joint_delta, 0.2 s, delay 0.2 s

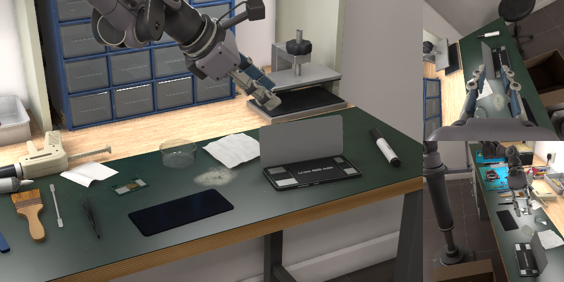R joints -44 43 128 -36 58 80, 559 381 172, 73 2 -68, -28 -90 -33, 32. Camera 93 -441 549, 37 82 -44, 91 -42 -2

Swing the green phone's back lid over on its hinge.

R477637411443578379500
